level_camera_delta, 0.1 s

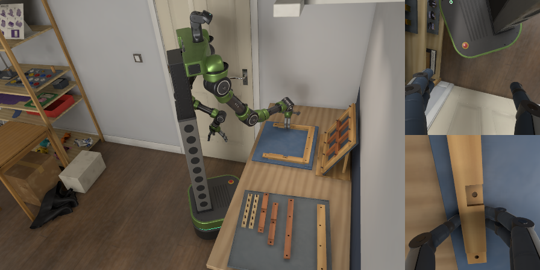R 463 1390 1852, 1 100 -3, -37 -2 -93, 34, tips 0 -26 145, 12 26 146, -12 26 146. L -80 1521 1930, 7 100 -2, -97 7 24, 126, tips 0 75 145, 12 -74 147, -12 -74 147. Base. Camera 2205, -8 60 80, 99 13 0

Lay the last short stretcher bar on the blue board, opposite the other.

R501501499500500500485t500508498i500493498m500493498 L500500500500500500500 B500500500
